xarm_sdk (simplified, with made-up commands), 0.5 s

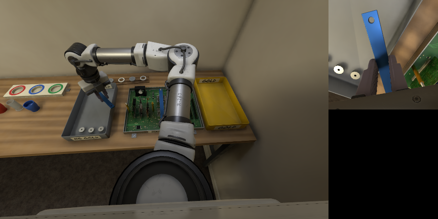R 665 279 935, -1 0 -100, 68 -73 0, 19. Base. Head -2 54. Camera 243 -3 1410, 58 -2 -81, -4 -100 0
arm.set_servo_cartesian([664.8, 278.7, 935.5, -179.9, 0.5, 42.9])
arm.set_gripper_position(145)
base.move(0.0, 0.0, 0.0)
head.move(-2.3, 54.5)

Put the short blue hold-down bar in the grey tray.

arm.set_servo_cartesian([672.6, 357.7, 910.8, -179.8, 0.2, 21.9])
arm.set_gripper_position(1)
